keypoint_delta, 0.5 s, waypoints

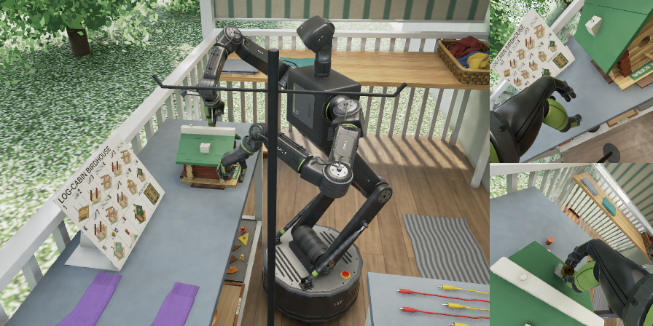R -159 736 1509, -1 100 -1, 9 1 100, 20, tips 16 28 124, 24 62 125, 7 64 125, -11 43 56, -22 42 51. L -66 811 1213, -1 100 -3, 99 1 -17, 37, tips 15 -21 124, 24 -73 125, 7 -73 125, -10 -40 66, -21 -39 60. Base. Camera 942, -1 53 85, 100 3 0

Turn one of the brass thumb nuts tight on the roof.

R500498500500500490502501509t500496500i500506500m500506500r500500503l500500503 L500500500496500500505500499t500500500i500500500r500500499l500500500 B500500500
